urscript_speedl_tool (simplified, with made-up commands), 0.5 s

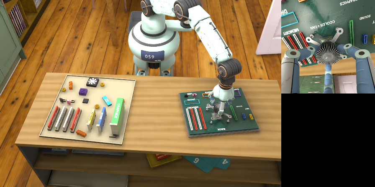R 341 1079 883, 0 100 0, 76 0 -65, 50, tips 0 -33 147, 29 16 146, -28 17 146. Base. Camera 1176, -3 74 67, 100 4 0

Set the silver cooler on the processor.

speedl(in_tool([-0.001, -0.002, 0.043, 0.01, -0.02, 0.02]), a=5)
rq_move(192)
set_thumb([0.000, 0.000, 0.000])
set_index([0.000, 0.000, 0.000])
set_middle([0.000, 0.000, 0.000])
set_base([0.000, 0.000, 0.000])
